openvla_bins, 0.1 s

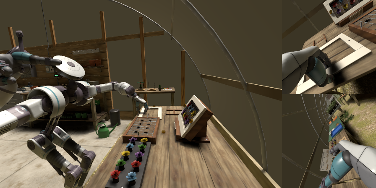R -303 -77 378, 96 16 -22, -27 40 -87, 119, tips 21 -14 152, 30 130 154, 6 130 155. L 10 184 1361, 6 98 18, -99 3 16, 29, tips 22 -32 153, 33 -81 154, 8 -82 154. Base. Camera 445, -6 -98 -18

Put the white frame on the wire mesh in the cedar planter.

128 128 128 128 128 128 255 128 128 128 128 128 128 128 128 128 128 124 127 128 128 128 30 128 128 128 128 128 128 128 128 128 128 128 128
